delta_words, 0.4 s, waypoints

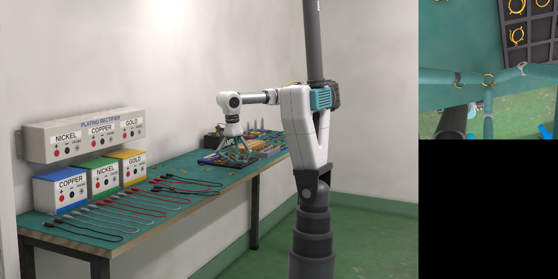R 118 528 2033, 10 99 5, 93 -11 35, 15, tips 0 -13 167, 13 7 168, -12 7 167. Base. Camera 542, 0 19 98, 100 0 0

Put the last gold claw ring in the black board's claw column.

R right 44 down 8 away 114 cw 12 close 15t500503498i497497498m503498498 B500500500
